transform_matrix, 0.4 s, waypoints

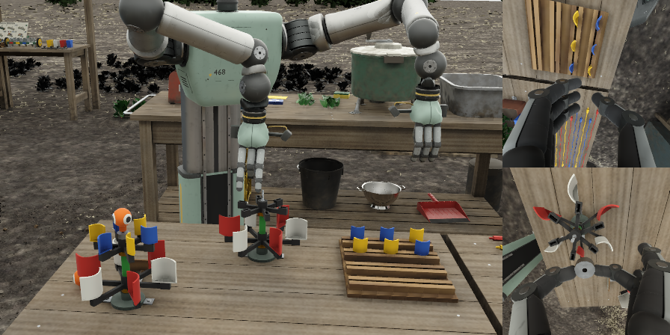R 423 -70 1083, -3 -1 -100, 88 -48 -2, 22, tips 0 -23 129, 23 82 143, 0 17 130, -23 83 143. L 558 356 1133, 0 0 -100, -92 39 0, 17, tips 0 18 145, 23 -16 147, 0 -17 147, -23 -16 146. Base. Camera 1661 -600 1550, -87 37 -31, 39 92 1
right matrix: 0.479 0.877 -0.030 0.423 0.878 -0.479 -0.012 -0.070 -0.025 -0.021 -0.999 1.083; gripper: 0.022; thumb: 0.000 -0.023 0.129; index: 0.023 0.082 0.143; middle: 0.000 0.017 0.130; ring: -0.023 0.083 0.143
left matrix: -0.390 -0.921 0.003 0.558 -0.921 0.390 0.000 0.356 -0.001 -0.003 -1.000 1.133; gripper: 0.017; thumb: 0.000 0.018 0.145; index: 0.023 -0.016 0.147; middle: 0.000 -0.017 0.147; ring: -0.023 -0.016 0.146
base: 0.000 0.000 0.000

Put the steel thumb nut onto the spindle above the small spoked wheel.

right matrix: 0.320 0.947 -0.010 0.413 0.947 -0.320 -0.009 -0.039 -0.012 -0.007 -1.000 1.062; gripper: 0.007; thumb: 0.000 -0.019 0.128; index: 0.023 0.080 0.144; middle: 0.000 0.012 0.129; ring: -0.023 0.079 0.145
left matrix: -0.390 -0.921 0.003 0.558 -0.921 0.390 0.000 0.356 -0.001 -0.003 -1.000 1.134; index: 0.023 -0.016 0.146; middle: 0.000 -0.017 0.146
